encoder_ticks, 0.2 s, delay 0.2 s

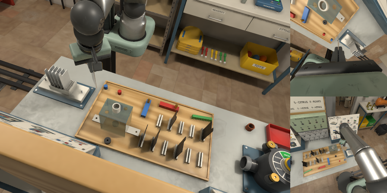R joints 68 24 -24 88 3 79 -44, 51 -493 268, -12 17 -98, -74 -68 -2, 1. Torso joints 576. Base. Camera 296 -895 757, -7 59 -81, 95 28 13
2821,2325,1772,3054,2077,2943,1542,1,576,0,0,2048

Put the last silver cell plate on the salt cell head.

2902,2348,1700,3066,2143,2940,1665,0,576,0,0,2048
